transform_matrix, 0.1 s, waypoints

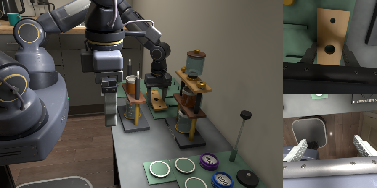R 303 -321 272, 0 0 -100, 0 -100 0, 110. L 553 103 22, 0 0 -100, -100 1 0, 57. Base. Camera 276 -710 503, 22 86 -47, 97 -22 4
right matrix: 1.000 0.000 -0.002 0.303 0.000 -1.000 0.000 -0.321 -0.002 0.000 -1.000 0.272; gripper: 0.110
left matrix: -0.009 -1.000 -0.003 0.553 -1.000 0.009 0.003 0.103 -0.003 0.004 -1.000 0.022; gripper: 0.057
base: 0.000 0.000 0.000

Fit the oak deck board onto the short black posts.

right matrix: 1.000 0.000 -0.001 0.303 0.000 -1.000 -0.001 -0.321 -0.001 0.001 -1.000 0.272
left matrix: -0.009 -1.000 -0.002 0.550 -1.000 0.009 0.001 0.101 -0.001 0.002 -1.000 0.058; gripper: 0.047
base: 0.001 0.000 0.001
